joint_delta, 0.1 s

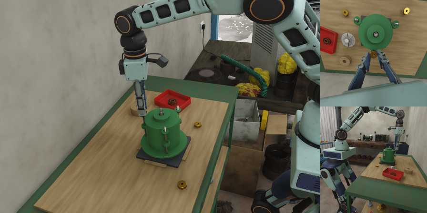R joints -40 37 -47 84 28 71 150, 564 92 176, 0 0 -100, -35 94 0, 26. Torso joints 375. Base. Camera 203 735 683, 35 -75 -57, -92 -37 -7

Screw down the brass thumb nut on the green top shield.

R503499505501497498482510 B500500500
